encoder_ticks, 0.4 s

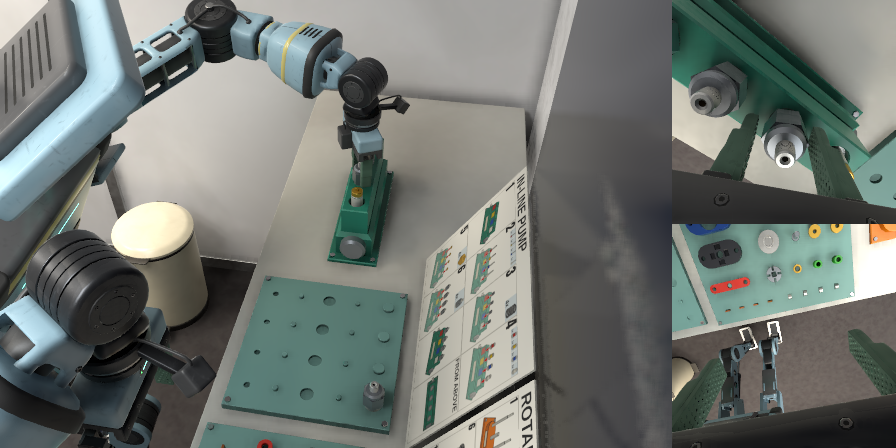R joints 152 52 -87 103 -61 114 -123, 423 -280 378, 0 0 -100, 0 -100 0, 110. L joints 138 60 -118 84 101 -82 45, 544 448 128, 0 2 -100, 42 -91 -1, 46. Torso joints 403. Base. Camera 675 -589 982, -13 71 -69, 99 17 -1
3773,2643,1052,3217,1353,3340,650,110,3616,2726,707,3001,3193,1116,2565,46,403,0,0,2048

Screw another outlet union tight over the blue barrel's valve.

3774,2643,1053,3217,1353,3340,650,110,3644,2719,664,3002,3213,1136,3151,46,403,0,0,2048
